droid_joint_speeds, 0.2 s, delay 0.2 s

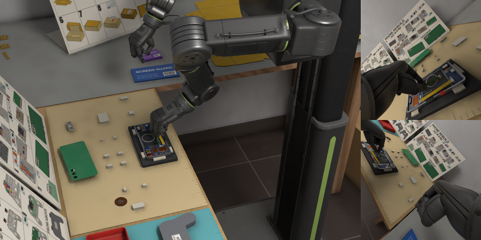R joints 109 85 -138 135 40 -40 50, 390 -269 127, 0 0 -100, 93 37 0, 0, tips 18 37 68, 15 40 104, 6 36 63, -9 34 55, -19 33 50. L joints 95 -6 -146 115 29 -81 157, 425 8 44, 25 -3 -97, -96 -9 -25, 0, tips 12 -36 105, 14 -45 106, 5 -36 57, -8 -34 51, -18 -34 46. Torso joints 818. Base. Camera 749 1248 1084, -24 -75 -61, -95 31 0

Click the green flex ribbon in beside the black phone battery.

[-0.01, 0.00, 0.00, 0.00, -0.01, 0.00, 0.01, 1.00, 0.000, 0.000, 0.000, 0.000, 0.000, 0.000, 0.000, 0.000, 0.000, 0.000, 0.000, 0.000, 0.000, 0.000, 0.000, -0.14, 0.10, 0.11, -0.07, -0.05, -0.04, -0.12, 1.00, 0.000, 0.000, 0.000, 0.000, 0.000, 0.000, 0.000, 0.000, 0.000, 0.000, 0.000, 0.000, 0.000, 0.000, 0.000, 0.003, 0.000, 0.000, 0.00]
